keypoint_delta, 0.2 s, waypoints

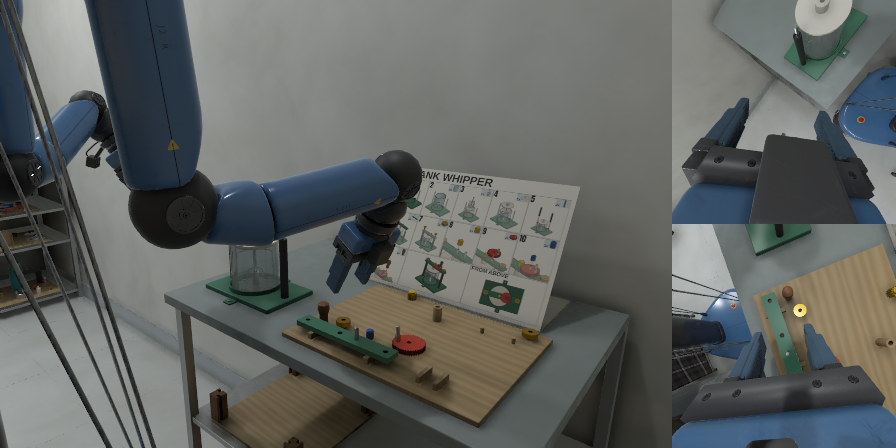R 22 317 791, -30 88 38, 78 0 62, 54. L -413 219 1120, 55 81 19, -20 35 -92, 94. Base. Camera 453, 0 27 96, 100 0 0

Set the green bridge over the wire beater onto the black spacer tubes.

R524529479497503480486504493 L500500500 B500500500
